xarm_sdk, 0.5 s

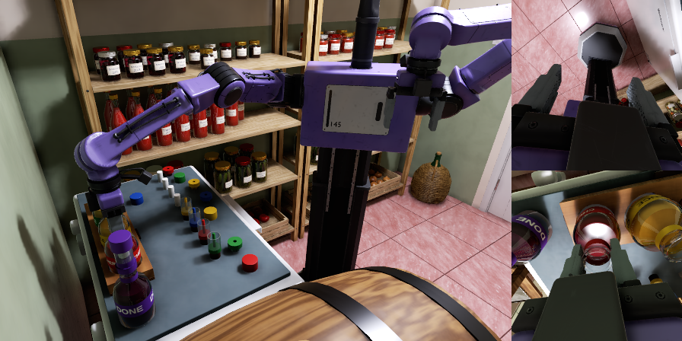R 567 -577 1007, 0 0 -100, -75 -66 0, 37. L 322 102 1238, 0 0 -100, 0 -100 0, 94. Base. Camera 1154 -123 1522, -87 -16 -47, -18 98 0
right.set_servo_cartesian([566.6, -577.4, 1006.8, 180.0, 0.1, -48.3])
right.set_gripper_position(338)
left.set_servo_cartesian([321.8, 101.6, 1238.5, -180.0, 0.0, 0.0])
left.set_gripper_position(850)
base.move(0.0, 0.0, 0.0)

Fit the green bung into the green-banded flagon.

right.set_servo_cartesian([566.3, -576.4, 1010.7, 180.0, 0.0, -48.3])
right.set_gripper_position(545)
left.set_servo_cartesian([320.9, 102.5, 1238.7, -180.0, 0.0, 0.1])
